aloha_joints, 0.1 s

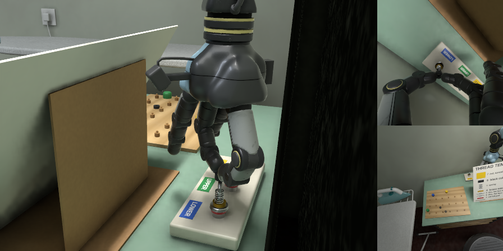R joints 32 53 34 91 -38 48 -107, 786 -118 849, 0 -1 -100, -57 82 -1, 9, tips 0 -20 158, 30 106 171, 0 12 160, -30 115 166. Torso joints 495. Camera 843 -566 1077, -21 92 -34, 97 23 2
[0.554, 0.921, 0.596, 1.589, -0.656, 0.838, -1.866, 0.06, 0.000, -0.020, 0.158, 0.030, 0.106, 0.171, 0.000, 0.012, 0.160, -0.030, 0.115, 0.166, 0.495]

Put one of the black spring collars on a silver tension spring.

[0.552, 0.924, 0.594, 1.588, -0.657, 0.836, -1.864, 0.00, 0.000, -0.017, 0.157, 0.030, 0.106, 0.171, 0.000, 0.008, 0.158, -0.030, 0.114, 0.166, 0.496]
